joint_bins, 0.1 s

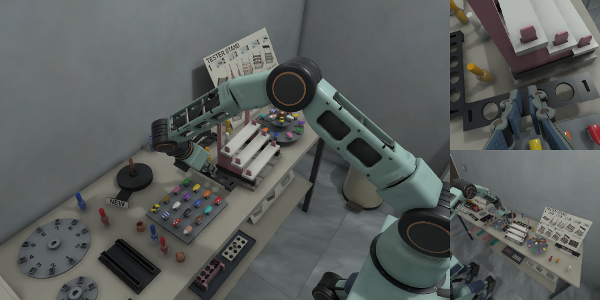R joints -2 54 17 77 -51 71 130, 614 -36 69, -1 -57 -82, -100 1 0, 12. Torso joints 313. Base. Camera 111 536 796, 46 -60 -65, -79 -61 0

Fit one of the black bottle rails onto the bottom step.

128 128 128 128 128 128 128 13 128 128 128 128
